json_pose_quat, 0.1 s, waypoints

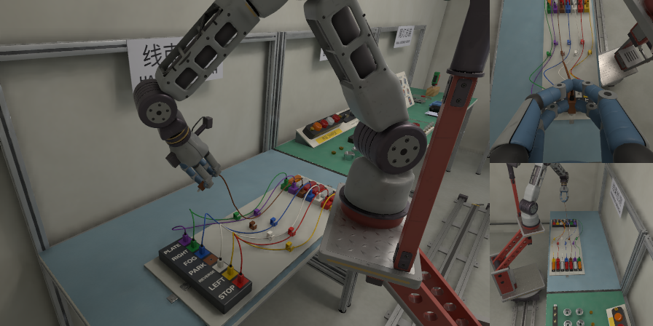R 582 161 1134, -19 -48 -85, -93 36 1, 0, tips 19 -3 145, 18 6 147, -18 12 145, -18 -11 145. Base. Camera 236 792 1527, 33 -84 -44, -93 -38 3
{"arm": {"position": [0.582, 0.161, 1.134], "rotation": [0.225, 0.547, -0.792, 0.151], "gripper": 0.000, "thumb": [0.019, -0.003, 0.145], "index": [0.018, 0.006, 0.147], "middle": [-0.018, 0.012, 0.145], "ring": [-0.018, -0.011, 0.145]}, "base": [0.000, 0.000, 0.000]}

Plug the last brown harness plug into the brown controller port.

{"arm": {"position": [0.568, 0.165, 1.131], "rotation": [0.225, 0.546, -0.793, 0.148], "gripper": 0.001, "thumb": [0.018, 0.038, 0.110], "index": [0.018, -0.048, 0.087], "middle": [-0.018, -0.040, 0.097], "ring": [-0.018, 0.041, 0.096]}, "base": [0.000, 0.000, -0.001]}
